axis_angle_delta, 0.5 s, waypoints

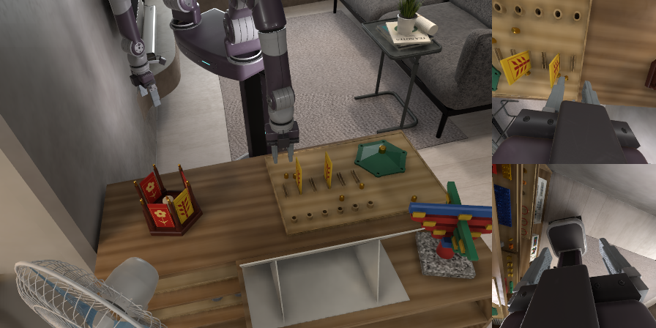R 329 -117 170, 0 -1 -100, 0 -100 1, 94. L 199 510 176, 1 0 -100, 81 -58 1, 36. Base. Camera 769 1152 996, -40 -60 -70, -77 63 -10

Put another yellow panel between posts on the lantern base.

right position: 0.0 0.0 0.0
left position: -5.0 2.0 -4.6; rotation: 0.04 0.12 0.99 5.9
base: 0.0 0.0 0.0
